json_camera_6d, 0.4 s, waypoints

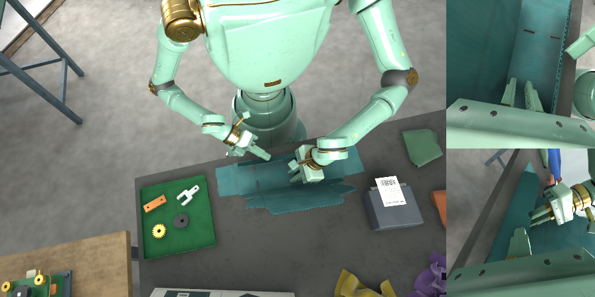R 145 26 947, 84 50 22, 32 -12 -94, 0. L 234 90 943, -30 44 85, -13 -90 42, 19. Base. Camera 941, -14 -40 -91
{"right": {"position": [0.145, 0.026, 0.947], "rotation": [0.440, -0.861, 0.256, 0.317, -0.118, -0.941], "gripper": 0.000}, "left": {"position": [0.234, 0.090, 0.943], "rotation": [-0.945, -0.019, -0.326, -0.128, -0.897, 0.423], "gripper": 0.019}, "base": [0.000, 0.000, 0.000]}

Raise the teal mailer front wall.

{"right": {"position": [0.117, -0.012, 0.952], "rotation": [0.581, -0.814, -0.021, 0.322, 0.254, -0.912], "gripper": 0.000}, "left": {"position": [0.236, 0.093, 0.955], "rotation": [-0.948, -0.011, -0.318, -0.129, -0.900, 0.416], "gripper": 0.020}, "base": [0.000, 0.000, 0.000]}
